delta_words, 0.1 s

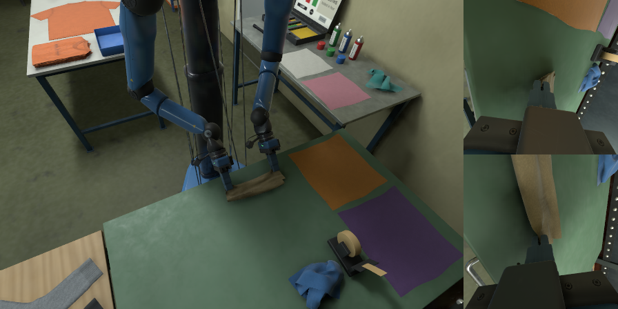R 1 821 496, 31 69 -66, 29 -73 -62, 3. L 196 821 588, 31 68 -66, 29 -73 -62, 3. Base. Camera 1007, 1 78 63, 100 -2 0

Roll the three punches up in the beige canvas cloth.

R left 4 up 1 away 7 tipnear 1 tipright 1 close 1 L left 3 away 6 tipnear 1 close 1 B500500500
